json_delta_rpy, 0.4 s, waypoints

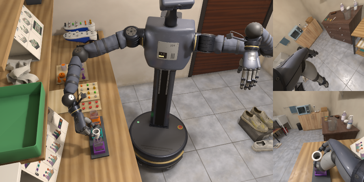R 611 -330 169, -6 70 -71, 99 11 3, 16, tips 14 24 124, 15 67 125, 6 45 63, -10 43 56, -22 42 51. L 421 354 471, 0 0 -100, -100 0 0, 96, tips 15 12 123, 21 -106 124, 4 -106 125, -13 -107 122, -28 -104 102. Base. Camera 1352 -10 1184, -73 -10 -68, -15 99 1

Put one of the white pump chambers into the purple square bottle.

{"right": {"position": {"x": 0.5, "y": -0.4, "z": -27.8}, "rotation": {"roll": -0.1, "pitch": -0.1, "yaw": -0.1}, "grip": 0.01, "thumb": {"thumb_x": 1.0, "thumb_y": 14.2, "thumb_z": -3.1}, "index": {"index_x": 2.0, "index_y": -14.0, "index_z": -4.0}, "middle": {"middle_x": 0.0, "middle_y": 0.0, "middle_z": -0.1}, "ring": {"ring_x": -0.4, "ring_y": -0.5, "ring_z": -0.2}, "little": {"little_x": 0.4, "little_y": 0.0, "little_z": -0.1}}, "left": {"position": {"x": -0.1, "y": 0.2, "z": 0.2}}}
